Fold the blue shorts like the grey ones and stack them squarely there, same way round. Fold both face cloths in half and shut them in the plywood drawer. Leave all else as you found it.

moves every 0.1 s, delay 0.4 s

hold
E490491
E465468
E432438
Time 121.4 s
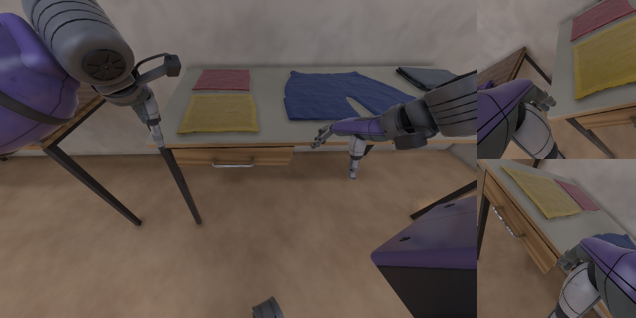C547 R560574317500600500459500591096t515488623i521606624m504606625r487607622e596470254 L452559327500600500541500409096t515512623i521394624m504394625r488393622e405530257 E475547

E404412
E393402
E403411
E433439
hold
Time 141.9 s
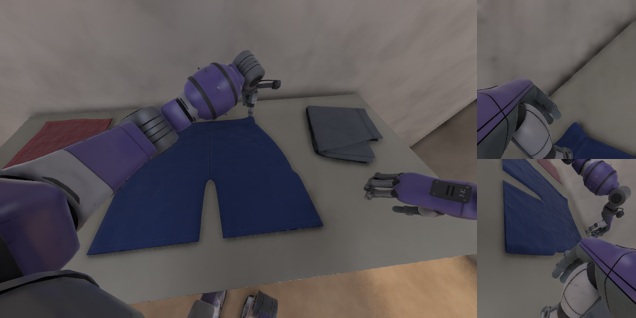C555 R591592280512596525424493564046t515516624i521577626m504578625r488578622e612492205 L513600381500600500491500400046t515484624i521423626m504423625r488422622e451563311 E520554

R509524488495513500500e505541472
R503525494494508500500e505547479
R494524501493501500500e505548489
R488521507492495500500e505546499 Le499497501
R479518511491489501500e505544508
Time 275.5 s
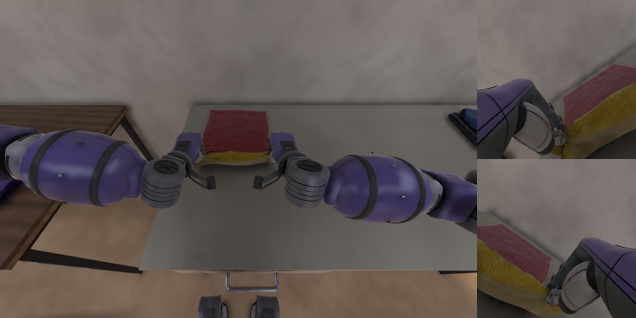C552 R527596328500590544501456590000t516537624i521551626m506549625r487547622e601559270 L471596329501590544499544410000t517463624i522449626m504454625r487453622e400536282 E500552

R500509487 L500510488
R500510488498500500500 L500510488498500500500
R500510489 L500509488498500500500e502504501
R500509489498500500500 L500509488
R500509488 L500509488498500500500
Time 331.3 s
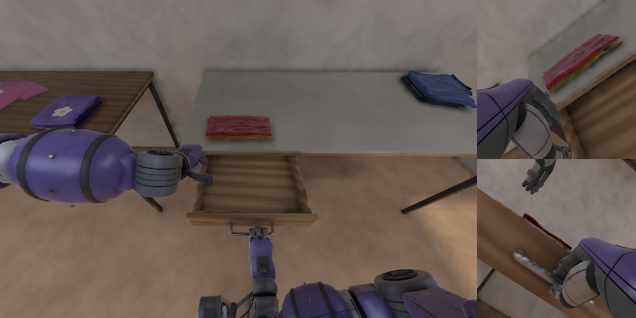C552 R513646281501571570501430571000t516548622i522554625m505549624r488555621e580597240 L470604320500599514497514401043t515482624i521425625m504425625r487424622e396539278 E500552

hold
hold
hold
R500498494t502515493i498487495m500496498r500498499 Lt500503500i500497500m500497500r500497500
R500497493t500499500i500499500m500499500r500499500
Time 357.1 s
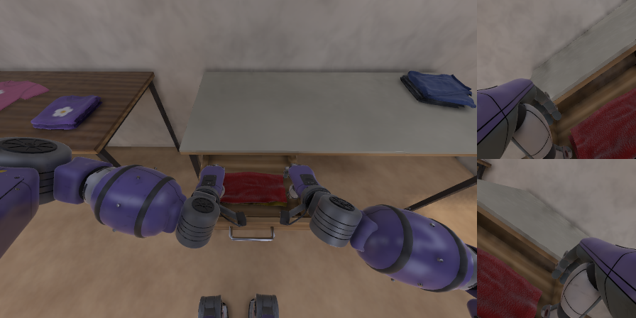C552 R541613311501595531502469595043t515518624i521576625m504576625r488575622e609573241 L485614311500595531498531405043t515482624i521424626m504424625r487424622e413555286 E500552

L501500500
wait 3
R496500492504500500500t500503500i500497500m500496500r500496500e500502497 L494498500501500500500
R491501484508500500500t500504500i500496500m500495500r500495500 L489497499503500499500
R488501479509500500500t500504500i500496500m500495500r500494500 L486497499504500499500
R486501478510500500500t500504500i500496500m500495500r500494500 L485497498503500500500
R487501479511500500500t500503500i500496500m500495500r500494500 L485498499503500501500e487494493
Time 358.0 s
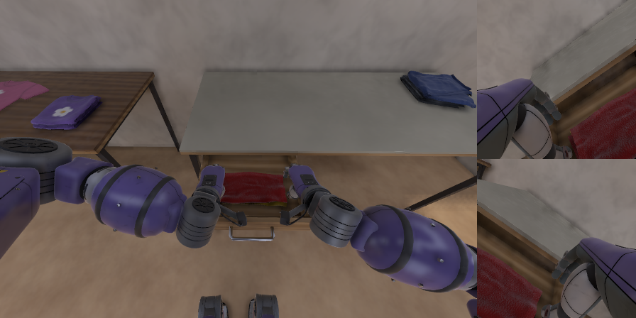C552 R541613311501595531502469595043t515518624i521576625m504576625r488575622e609573241 L485614311500595531498531405043t515482624i521424626m504424625r487424622e413555286 E500552

R486501478511500500500t500503500i500496500m500495500r500494500 L484497499504500500500e487494492
R485501478511500500500t500503500i500496500m500495500r500494500 L484497499504500500500e486495491
R484502476512500500500t500504500i500496500m500495500r500494500 L482498499504500500500e484496489
R482502474511500500500t500504500i500496500m500495500r500494500 L481497498504500500500e484495487
R481504473509500500500t500504500i500496500m500495500r500494500 L481497498504500500500e483495486
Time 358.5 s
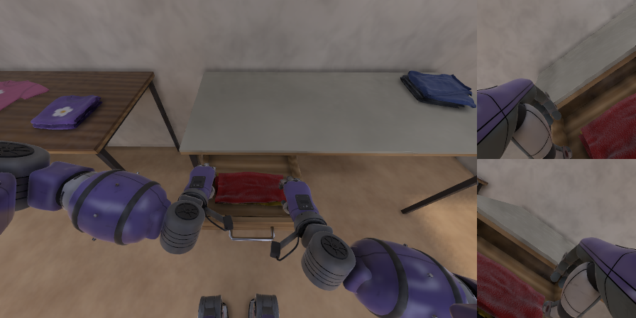C552 R534613301501588548502452588029t515524624i521569625m504567625r488566622e607579234 L478612311500593537498537407043t515482624i521424626m504424625r487424622e407554283 E500552

R480505473508500500500t500504500i500496500m500495500r500494500 L481497498505500500500
R480508474508500500500t500504500i500496500m500494500r500494500 L481498498505500500500
R480511477509500500500t500504500i500495500m500494500e481514488 L480498497505500500500e480501476
R480514481510500500500t499504500i500495500m500494500 L480498498505500500500
R480519488508500500500t499504500i500495500 L480499498505500500500
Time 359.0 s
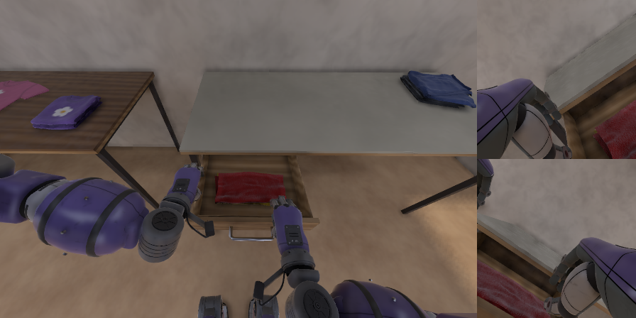C552 R525614289501578563502437578017t515529624i521563625m504559626r488556622e600587225 L469610311500590544498544410043t515482624i521424626m504424625r487424622e399551277 E500552

R483523494504500500500t500505500i500495500 L481499497505500500500e485498478
R487525499502500500500t500505500i500495500 L485499498505500500500e487500479
R490526499502500500500t500505500i500495500 L488499498504500500500e490501482
R493526500502500500500t500505500i500497500 L490499499504500500500
R495524499t500504499i500497499m500498499 L492500498503500500500
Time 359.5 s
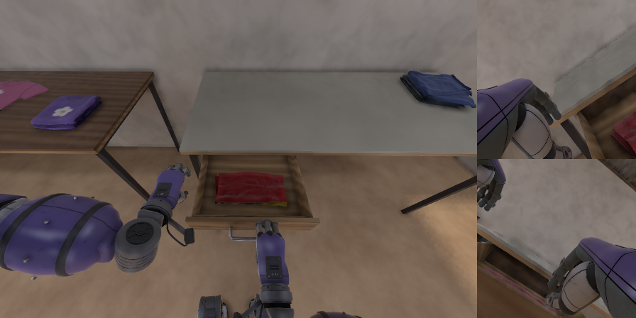C552 R515621280501567574502426567003t515535624i521556625m504551626r488551622e589594218 L458609310500586551498551414043t515482624i521424626m504424625r487424622e389550266 E500552

R497515500501499500500t502517493i499489495m500495497
Rt502519492i499488495m500494497
Rt502511496i499492497m500497499 L500500500
Rt501501500i499497499m501500500
Ri499498499
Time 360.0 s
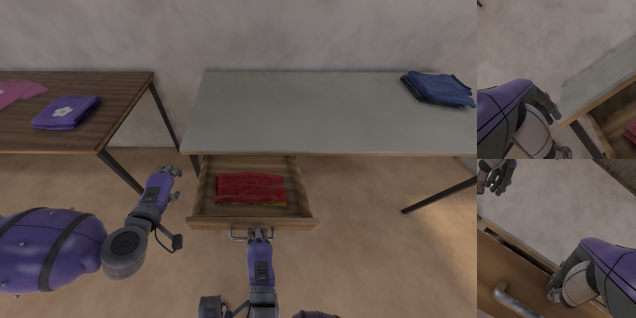C552 R511633279502565576502424565000t515541624i521551626m504550625r488551622e582599218 L453608309500582557498557418043t515482624i521424626m504424625r487424622e384550258 E500552

hold
R500500501t500502499
R500500502
R500500503
R500500504
R500500505
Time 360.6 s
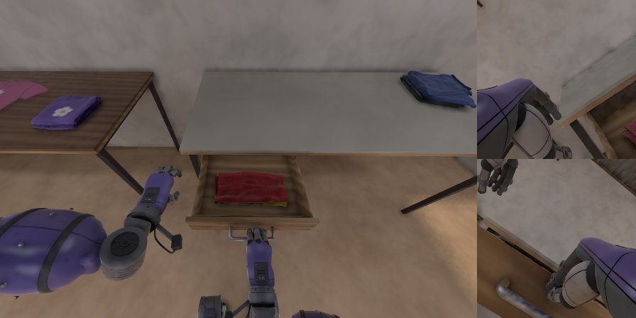C552 R510634279501564576501424564000t515542624i522551626m504549625r488551622e581599218 L453608309500582557498557418043t515482624i521424626m504424625r487424622e384550258 E500552

R500500506501500500500
R500500506
R500500508501500500500
R500500510
R500500511501500500500
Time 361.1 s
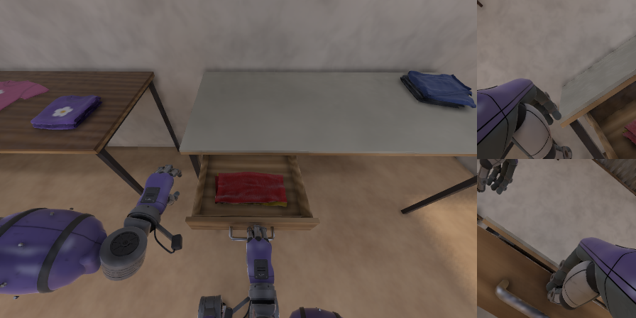C552 R510634281501564576501424564000t515541624i522551625m505549625r488551622e581599219 L453608309500582557498557418043t515482624i521424626m504424625r487424622e384550258 E500552

R500501515
R501502520502500500500
R501502522e497501514
R501502524502500500500
R501502525
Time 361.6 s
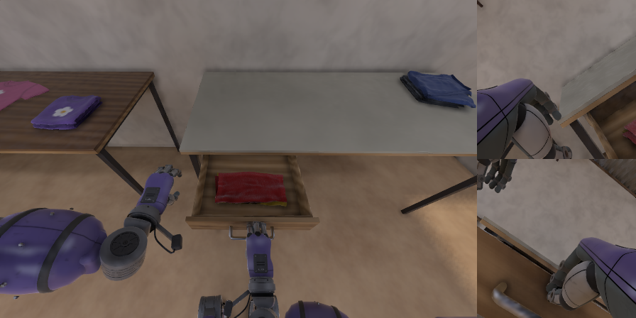C552 R510634284501563578501422563000t514540624i521549625m505546623r488551622e581599221 L453608309500582557498557418043t515482624i521424626m504424625r487424622e384550258 E500552

R501502527502500500500
R501502528502500500500i500501500
R501502530502500499500
R501502531502500499500
R501501533502500500500m499503502
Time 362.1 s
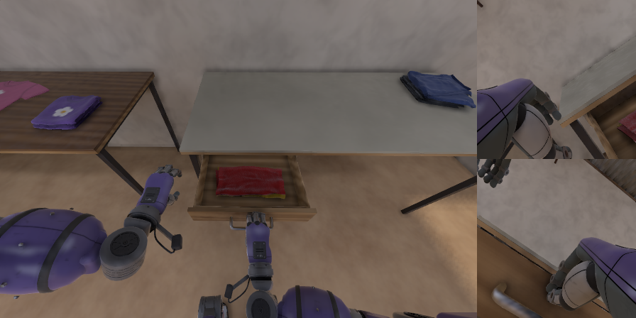C552 R511634293501561580501420561000t514540624i521549624m505546623r488551622e580600226 L453608309500582557498557418043t515482624i521424626m504424625r487424622e384550258 E500552

R501501533503500500500i500501501e494500519
R501501534503500500500t500504498e493500520
R501502534503501500500t500504498e493499520
R501502534502501500500t500504498i501503501m500503501
R501501534502500500500
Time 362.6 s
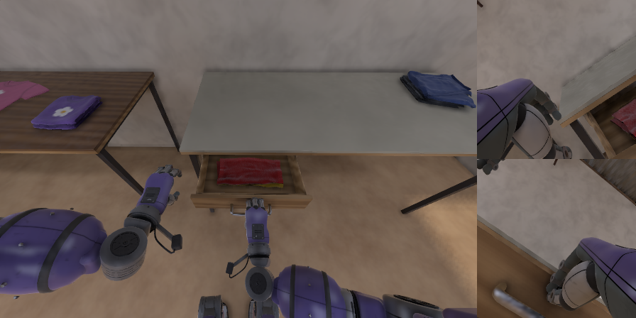C552 R511634305501557582501418557000t514540624i521549624m504546623r488551622e578600232 L453608309500582557498557418043t515482624i521424626m504424625r487424622e384550258 E500552

R502501534503500500500
R501501533503500500500t500504499
R501501532503500500500
R501501530502500500500
R501501529502500500500
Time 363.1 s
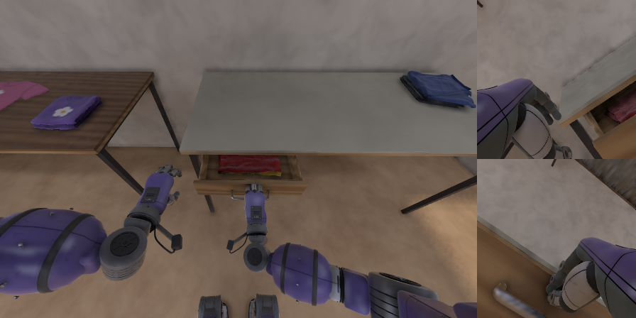C552 R511634320502553585501415553000t514539624i521547624m504546624r488551622e574600240 L453608309500582557498557418043t515482624i521424626m504424625r487424622e384550258 E500552

R501501528502500500500t500503498
R501501526502500500500i501505502
R501501524
R501501523
R501501521
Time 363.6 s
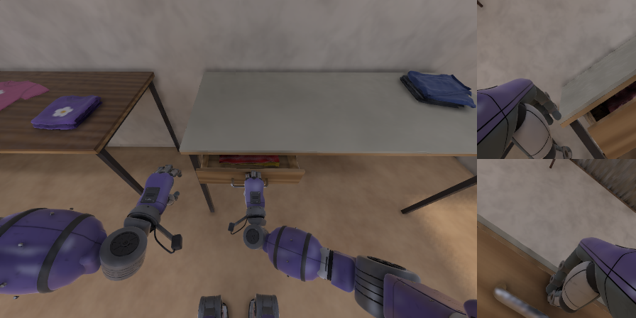C552 R511634333501549587501413549000t514538624i521547624m504547624r488551622e570599247 L453608309500582557498557418043t515482624i521424626m504424625r487424622e384550258 E500552

R501501519
R501501517
R501501516
R501501514
R501501513
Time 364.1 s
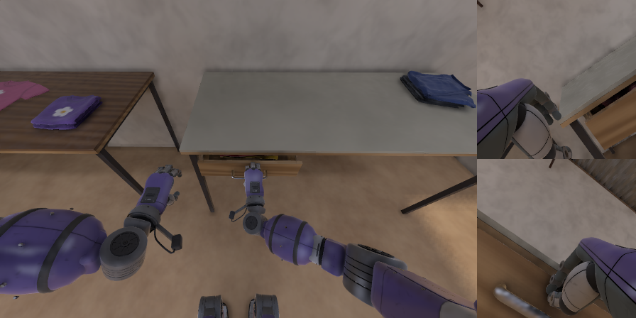C552 R511634343501547588501412547000t513538623i521546624m504547624r488551622e566598252 L453608309500582557498557418043t515482624i521424626m504424625r487424622e384550258 E500552

R501501511t500503499
R501501510
R501501509
R501501509
R501501508i501506502
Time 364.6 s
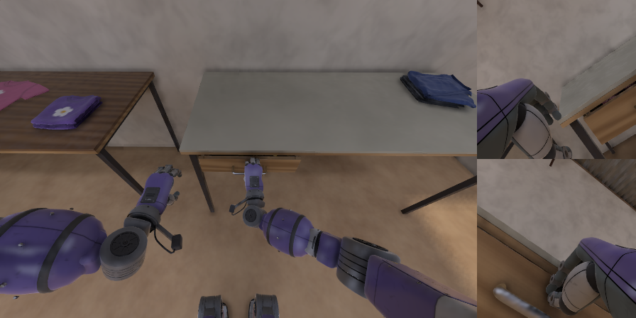C552 R512634348501547588501412547000t513538623i521546624m504547624r488551622e564598255 L453608309500582557498557418043t515482624i521424626m504424625r487424622e384550258 E500552

hold
hold
hold
R501501506
R501501508
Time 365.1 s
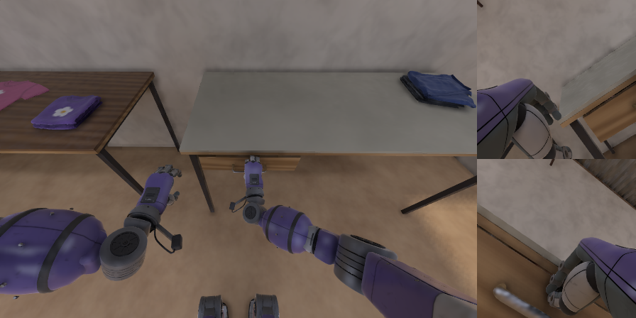C552 R512634350501547588501412547000t513538623i521546624m504547624r488551622e563597256 L453608309500582557498557418043t515482624i521424626m504424625r487424622e384550258 E500552

R501501509
R501501509
R501501508
R501501507
hold
R501501506
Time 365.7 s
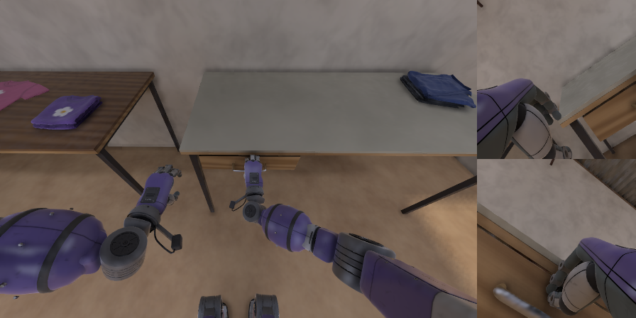C552 R512634351501547588501412547000t513538623i521547623m504547624r488551622e563597257 L453608309500582557498557418043t515482624i521424626m504424625r487424622e384550258 E500552

hold
Rt500502499
hold
R501501506
hold
R501502507
R501502508
R501502509
R501502510
hold
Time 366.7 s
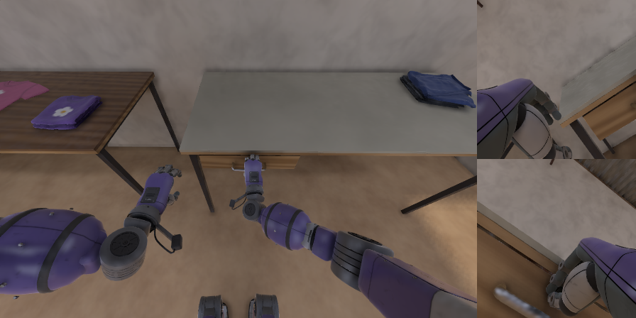C552 R512634353501547588501412547000t513537623i521546623m504547623r488551622e562597258 L453608309500582557498557418043t515482624i521424626m504424625r487424622e384550258 E500552

Rr500501500
Ri502507503
hold
R501502508
R501501500e504498502
R501499490499500500500t500503499
R501496481499500500500
R501495473t501509498i500498499m500499500
R501496470499500500500t503524491i498487494m501494497
R501496471498500500500t500492502i499501501m500501501
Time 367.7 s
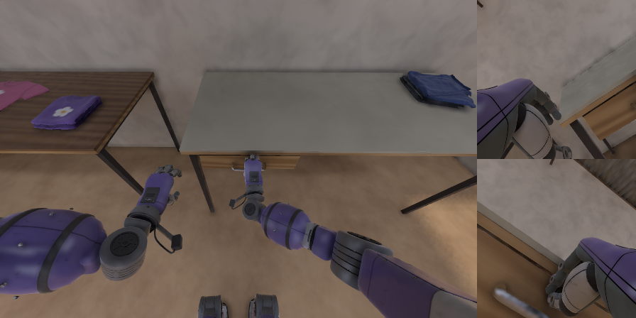C552 R512634352501548588501412547000t513537623i522547624m504547624r488551621e562597258 L453608309500582557498557418043t515482624i521424626m504424625r487424622e384550258 E500552

R501496475t499493502m500501500
R501496478t499494502i498503501
R500498486t500499501
hold
Rt501501500i500502500
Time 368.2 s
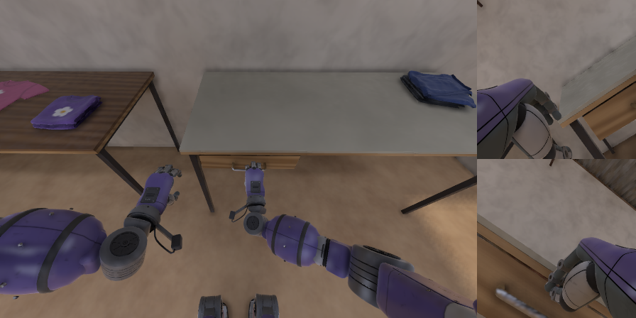C552 R512632339501550587501413550000t514544621i524550625m505550625r488551621e570598250 L453608309500582557498557418043t515482624i521424626m504424625r487424622e384550258 E500552

Rt501502500
R501499499499500500500t501499500i501510501m500506500r500505500
R505496492497500500500t501494500i500513501m500511500r500511500
R511492484496500500500t501488500i500515500m500514500r500516500
R515490479495500500500t500484500i499517499m500515500r500517500e525493488
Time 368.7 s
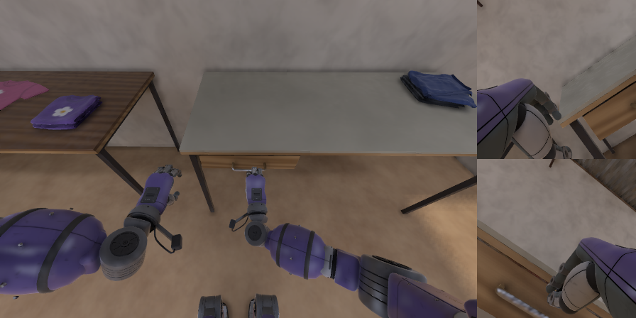C552 R512631333501550587501413550000t514538624i522548625m504550625r488551621e572599246 L453608309500582557498557418043t515482624i521424626m504424625r487424622e384550258 E500552

R517489478495500500500t500483501i499518500m500516501r500517500e526491489
R519488479494500500500t500483501i499518500m500518501r500513501
R522488479494500500500t500488500i500513500m500514500r500512500
R524487480494500500500r500508500
R526487481493500500500i500502500
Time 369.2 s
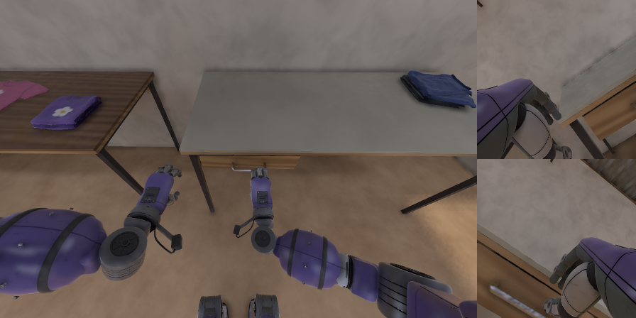C552 R517628326501556583501417555029t515524624i521569625m504568625r488570621e579597243 L453608309500582557498557418043t515482624i521424626m504424625r487424622e384550258 E500552

R527488483493500500500
R527488485493500500500
R527489487493500500500e527476494
R526490489494500500500e525475496
R525491490494501500500
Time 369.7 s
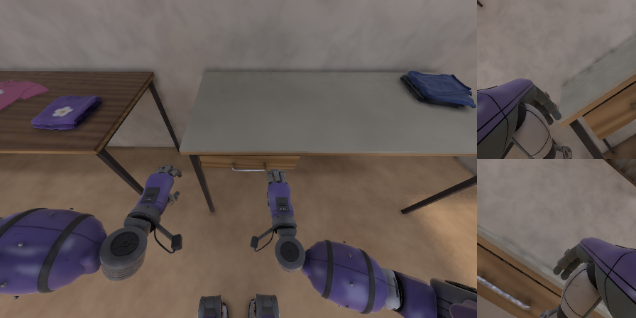C552 R529622315501565576501424565060t515510624i521584626m504584625r488585622e594590235 L453608309501582557498557418043t515482624i521424626m504424625r487424622e384550258 E500552

R523492492495501500500
R515495495497500500500
hold
hold
hold
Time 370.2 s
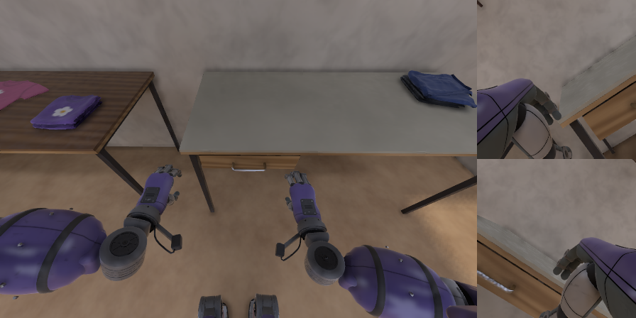C552 R542617308501574568502432574060t515510624i521584626m504584625r488585622e608577231 L453608309500582557498557418043t515482624i521424626m504424625r487424622e384550258 E500552

hold
hold
hold
hold
hold
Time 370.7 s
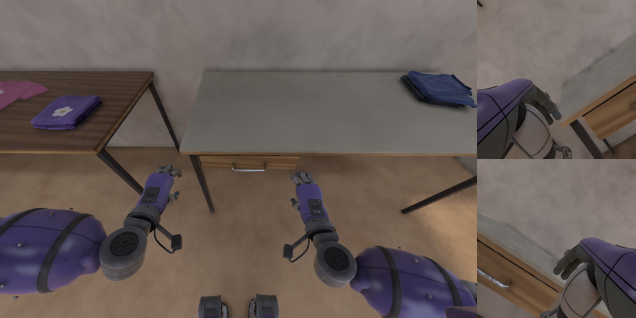C552 R545616308501575567501433575060t515510624i521584626m504584625r488585622e611573230 L453608309500582557498557418043t515482624i521424626m504424625r487424622e384550258 E500552

hold
hold
hold
hold
hold
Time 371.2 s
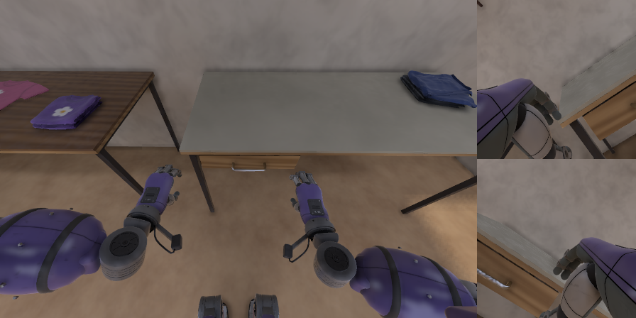C552 R545616308501575567501433574060t515510624i521584626m504584625r488585622e611573230 L453608309500582557498557418043t515482624i521424626m504424625r487424622e384550258 E500552

done
